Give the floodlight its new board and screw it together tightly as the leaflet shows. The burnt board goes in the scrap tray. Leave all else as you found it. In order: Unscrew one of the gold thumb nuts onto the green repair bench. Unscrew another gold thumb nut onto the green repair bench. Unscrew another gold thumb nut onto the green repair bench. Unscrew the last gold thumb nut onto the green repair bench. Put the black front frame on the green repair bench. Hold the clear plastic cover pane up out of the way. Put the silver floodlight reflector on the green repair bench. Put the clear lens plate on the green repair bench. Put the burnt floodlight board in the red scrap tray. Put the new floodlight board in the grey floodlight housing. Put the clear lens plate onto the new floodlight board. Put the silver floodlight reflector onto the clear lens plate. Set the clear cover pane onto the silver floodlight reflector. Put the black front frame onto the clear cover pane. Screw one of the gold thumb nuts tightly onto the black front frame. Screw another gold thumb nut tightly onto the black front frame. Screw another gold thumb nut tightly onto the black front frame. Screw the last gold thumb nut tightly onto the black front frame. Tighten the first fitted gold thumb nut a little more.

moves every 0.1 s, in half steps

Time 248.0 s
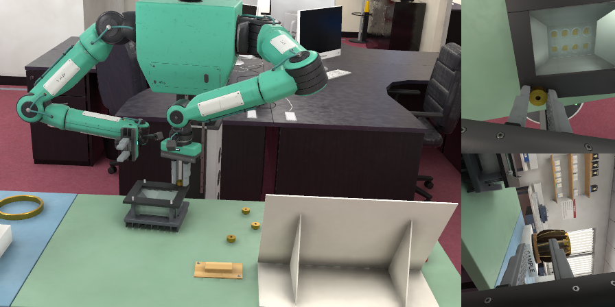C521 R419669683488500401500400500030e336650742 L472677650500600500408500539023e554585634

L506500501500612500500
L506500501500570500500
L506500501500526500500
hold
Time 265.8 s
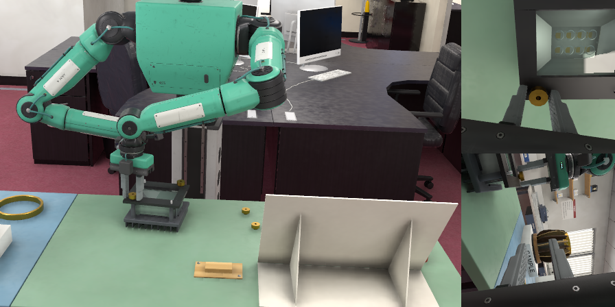C521 R419669683488500401500400500030e336650742 L441678622500600500598500479031e529597632

L502498502500380500500
L502498502500380500500
L502498502500382498500
L503498504500388498469
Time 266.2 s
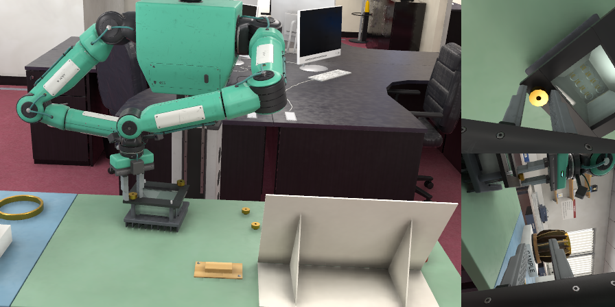C521 R419669683488500401500400500030e336650742 L441677622501600500578500563030e529600633

L503498504500430500500
L502498502500474502500
hold
L502500502500508500500
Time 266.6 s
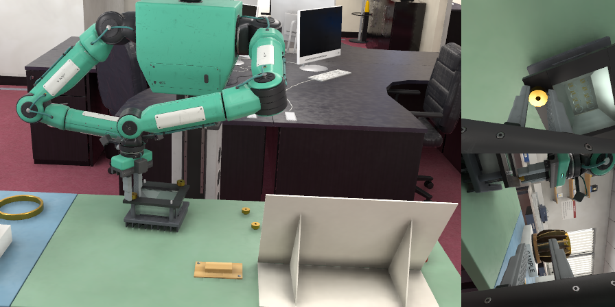C521 R419669683488500401500400500030e336650742 L441677622500600500563500578024e530601633

L502500502500550500500
L502500502500596500500e494484497
L502500502500616500500
L502500502500620502500
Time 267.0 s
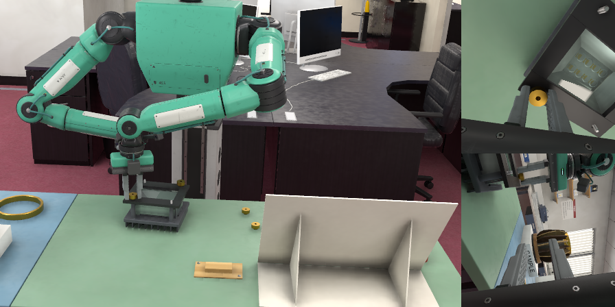C521 R419669683488500401500400500030e336650742 L441677622501600500598499519024e529599633

L502500502498618502500
L502500502498620502500
L502500502500620500500
L502500502500620500500
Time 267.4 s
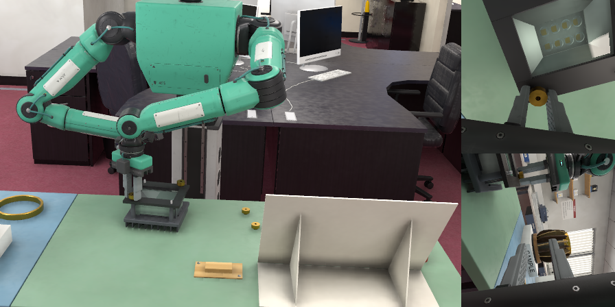C521 R419669683488500401500400500030e336650742 L441677622501600500576499435024e528596632

L502500502500620502500
L502500502500618502500e496488499
L502500502500618502500
L502500502500620500500
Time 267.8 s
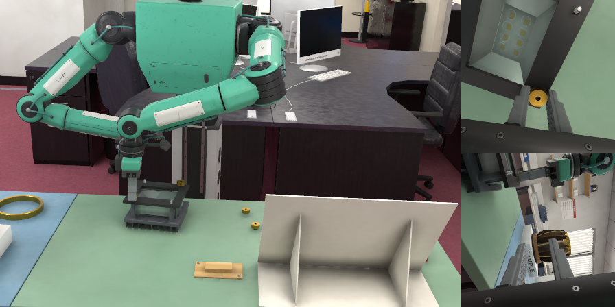C521 R419669683488500401500400500030e336650742 L441677622500600500509500400024e528594632

L502500502500622500500
L502500500500620500500
L502500500500620500500
L502500500500620500500
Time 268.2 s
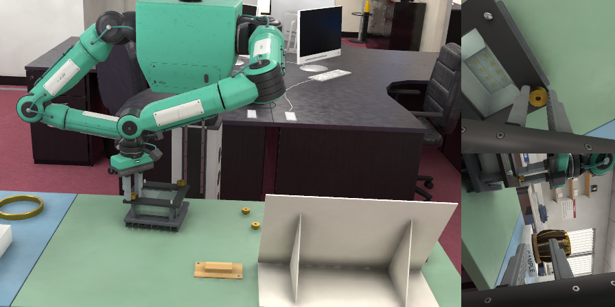C521 R419669683488500401500400500030e336650742 L441677622500600500420500441024e527592632

L502500500500620502500
L502500500500620502500
L502500500500620500500
L502500500498620500500e492490499
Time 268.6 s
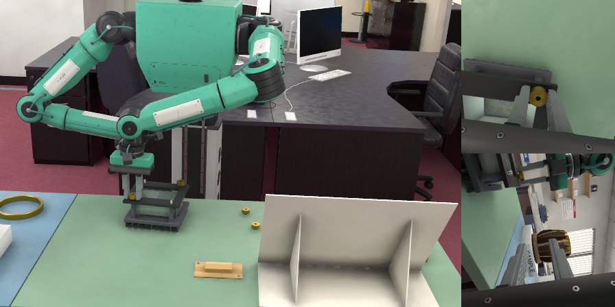C521 R419669683488500401500400500030e336650742 L441678622500600501403500526024e527591632

L502500500498620502500
L502500500500610502500
L502500500500570500500
hold
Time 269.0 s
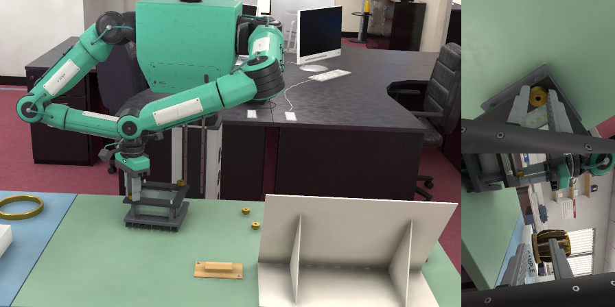C521 R419669683488500401500400500030e336650742 L441678622500600500438500579024e526590632

L502500500500504500500
hold
hold
L502500500500448500510
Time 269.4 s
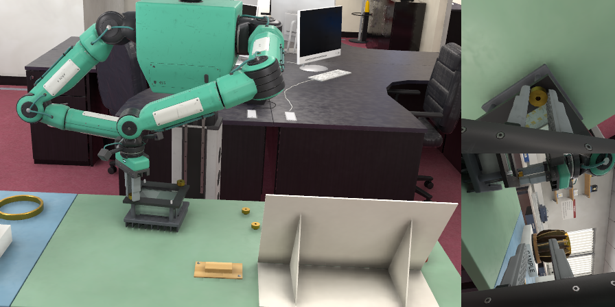C521 R419669683488500401500400500030e336650742 L441678622500600500436500577027e526590632

L502500500500398500508
L502498502500380500500
L503496504500380500500
L503498504500380500500
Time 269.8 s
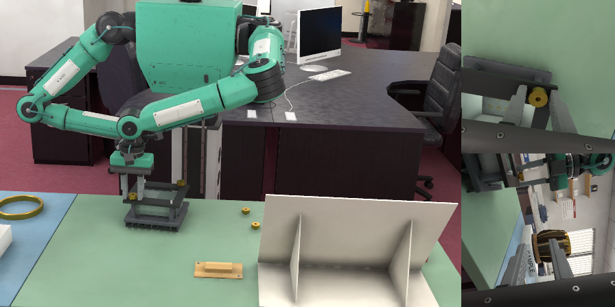C521 R419669683488500401500400500030e336650742 L441678622500600500400500498032e527591632

L502498502500380500500e500502500
L502498500500382500500
L500498502500380500500
L502498502500380500500
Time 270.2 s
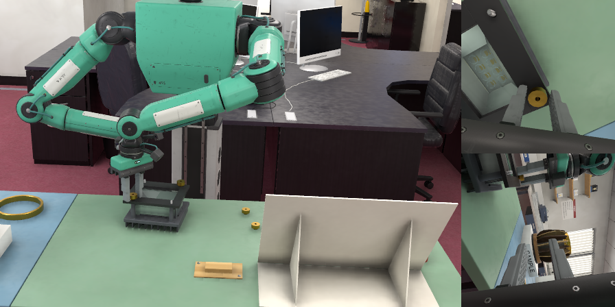C521 R419669683488500401500400500030e336650742 L441678622500600500430500428032e527592632

L502498502500380500500
L502498502500380500500
L502498502500380500500
L502498502500380500500
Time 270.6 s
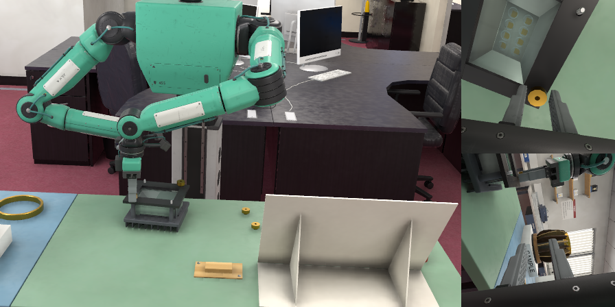C521 R419669683488500401500400500030e336650742 L441678622500600500512500401032e528594632

L502498502500380500500
L502498502500380498500e496502501
L502498502500380498500
L500498502500380500500
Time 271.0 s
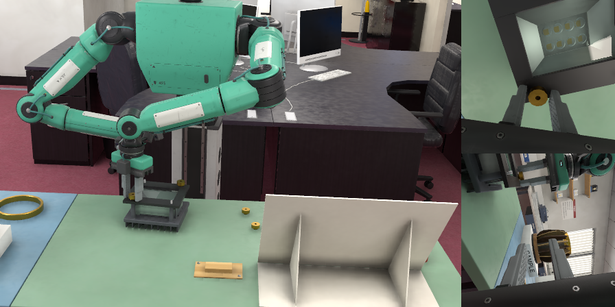C521 R419669683488500401500400500030e336650742 L441678622500600500585500448032e528596632

L503498504500380500500
L504498503500380500500
L502498502500380500500
L502498502500380500500
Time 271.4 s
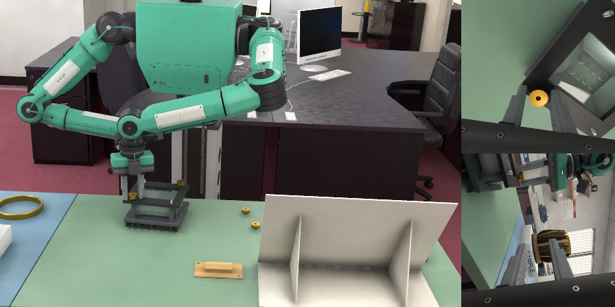C521 R419669683488500401500400500030e336650742 L441678622500600500594500534032e529599633

L502500502500388498469
L502500502500430498500
hold
hold
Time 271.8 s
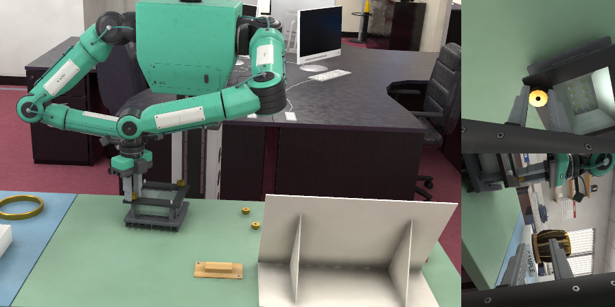C521 R419669683488500401500400500030e336650742 L441678622501600500563500578023e529601633

L502498502500508500500
L502498502500550500500
L502498502500596500500
L502498502500616502500
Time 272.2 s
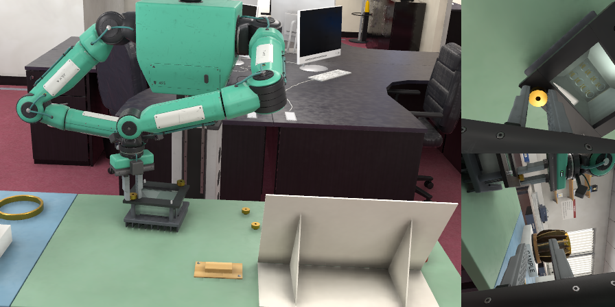C521 R419669683488500401500400500030e336650742 L441678622501600500586499550023e529600633

L502498502500618502500
L502498502500618500500e492480497
L502498502498620500500
L502498502500620502500
